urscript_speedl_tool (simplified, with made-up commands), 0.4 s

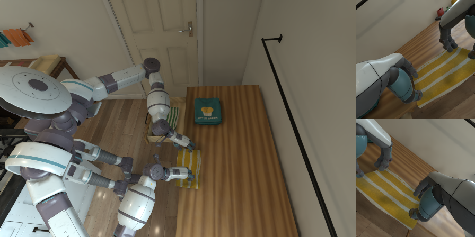R -93 1049 319, 9 100 1, 100 -9 4, 44, tips 21 26 153, 30 90 155, 6 90 154. L -78 1049 504, 9 100 -2, -98 9 20, 44, tips 21 -26 153, 30 -90 154, 6 -91 154. Base. Camera 1886, -10 81 58, 99 12 0

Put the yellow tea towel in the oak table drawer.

right: speedl(in_tool([0.001, -0.096, 0.019, -0.52, 0.00, 0.00]), a=5)
right: rq_move(149)
right: set_thumb([0.001, -0.004, 0.000])
right: set_index([0.000, 0.005, 0.000])
right: set_middle([0.000, 0.004, 0.000])
left: speedl(in_tool([0.008, 0.096, 0.024, 0.58, -0.01, 0.00]), a=5)
left: rq_move(148)
left: set_thumb([0.000, 0.003, 0.000])
left: set_index([0.000, -0.005, 0.000])
left: set_middle([0.000, -0.004, 0.000])
set_base([0.000, 0.000, 0.000])
